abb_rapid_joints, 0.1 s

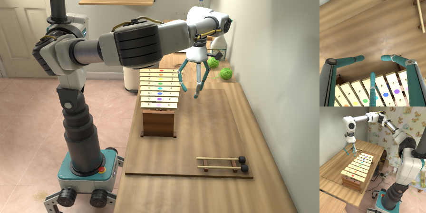R joints 121 36 -109 95 -71 82 17, 548 -89 158, 1 3 -100, -80 -60 -2, 55, tips 0 -34 199, 29 17 200, -30 17 199. Torso joints 250. Base. Camera 433 -977 699, -2 82 -57, 100 3 0
MoveAbsJ [121.0,35.9,-109.3,94.7,-71.2,82.2,17.3], vmax, fine, tool0;
g_MoveTo 55.2;
Set_thumb [0.0,-34.2,199.1];
Set_index [28.9,16.7,199.6];
Set_middle [-29.8,17.4,199.2];
Set_torso [250.3];
Set_base [0.0,0.0,0.0];

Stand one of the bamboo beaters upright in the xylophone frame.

MoveAbsJ [119.3,40.1,-112.4,88.3,-73.3,81.9,21.6], vmax, fine, tool0;
g_MoveTo 55.4;
Set_thumb [0.0,-34.1,199.1];
Set_index [29.2,16.8,199.6];
Set_middle [-29.9,17.3,199.1];
Set_torso [252.8];
Set_base [-0.1,0.1,0.0];
